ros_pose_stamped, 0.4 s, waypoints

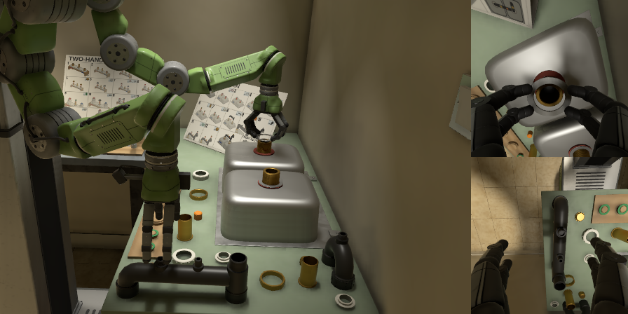R 313 -336 177, 0 0 -100, 0 100 0, 126, tips 18 -74 147, 18 74 147, -18 74 147, -18 -74 147. L 568 255 176, 0 0 -100, 91 -42 0, 49, tips 19 32 133, 18 -33 134, -18 -32 134, -18 32 134. Base. Camera 422 -1030 637, 4 92 -38, 100 -2 5
right_pose: {position: {x: 0.3135, y: -0.3355, z: 0.1766}, orientation: {x: 0.000, y: -1.000, z: -0.001, w: 0.001}}
right_gripper: {position: 0.1261}
right_thumb: {thumb_x: 0.0184, thumb_y: -0.0738, thumb_z: 0.1467}
right_index: {index_x: 0.0184, index_y: 0.0736, index_z: 0.1467}
right_middle: {middle_x: -0.0184, middle_y: 0.0736, middle_z: 0.1467}
right_ring: {ring_x: -0.0184, ring_y: -0.0736, ring_z: 0.1467}
left_pose: {position: {x: 0.5676, y: 0.2546, z: 0.1758}, orientation: {x: 0.843, y: 0.537, z: 0.001, w: 0.002}}
left_gripper: {position: 0.0490}
left_thumb: {thumb_x: 0.0187, thumb_y: 0.0324, thumb_z: 0.1335}
left_index: {index_x: 0.0184, index_y: -0.0326, index_z: 0.1337}
left_middle: {middle_x: -0.0184, middle_y: -0.0318, middle_z: 0.1335}
left_ring: {ring_x: -0.0184, ring_y: 0.0317, ring_z: 0.1337}
base: {forward: 0.0000, left: 0.0000, turn_left: 0.000}

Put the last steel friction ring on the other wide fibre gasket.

right_pose: {position: {x: 0.3140, y: -0.3356, z: 0.1763}, orientation: {x: 0.000, y: -1.000, z: -0.001, w: 0.001}}
left_pose: {position: {x: 0.5674, y: 0.2530, z: 0.1695}, orientation: {x: 0.843, y: 0.537, z: 0.002, w: 0.002}}
left_gripper: {position: 0.0344}
left_thumb: {thumb_x: 0.0186, thumb_y: 0.0258, thumb_z: 0.1310}
left_index: {index_x: 0.0184, index_y: -0.0213, index_z: 0.1301}
left_middle: {middle_x: -0.0184, middle_y: -0.0215, middle_z: 0.1299}
left_ring: {ring_x: -0.0184, ring_y: 0.0206, ring_z: 0.1300}
base: {forward: 0.0006, left: 0.0000, turn_left: 0.000}
